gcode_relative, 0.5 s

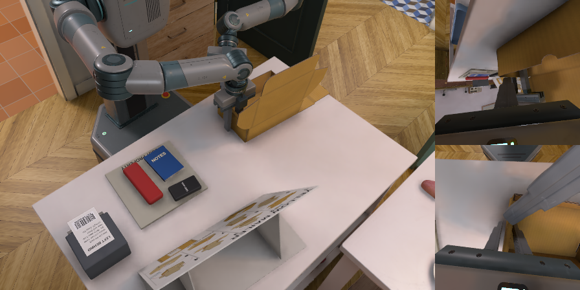R 632 -39 15, 0 0 -100, 16 99 0, 29. L 575 -27 96, 61 -67 -43, 74 67 0, 0. Base. Camera 1187 -677 1021, -42 43 -80, 69 72 3

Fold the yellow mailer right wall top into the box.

T1 G91 G1 X-0.2 Y0.6 Z73.2 A-1.5 B0.2 C-0.3 S29.9
T2 G91 G1 X0.1 Y0.2 Z-0.1
